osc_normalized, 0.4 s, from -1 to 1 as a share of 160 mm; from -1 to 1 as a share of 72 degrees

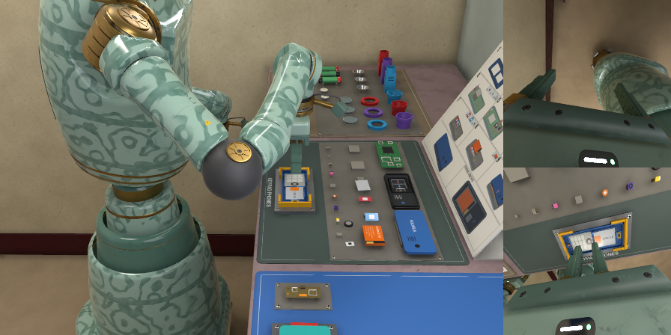R 390 -175 860, -1 0 -100, 0 -100 0, 18. L 169 309 570, -1 -1 -100, 1 -100 1, 110. Base. Camera 366 -1147 1433, -6 86 -51, 100 5 -4

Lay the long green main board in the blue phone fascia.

[0.005, -0.011, 0.021, 0.000, 0.000, 0.000, 0.67, 0.000, 0.000, 0.000, 0.000, 0.000, 0.000, -1.00, 0.000, 0.000, 0.000]
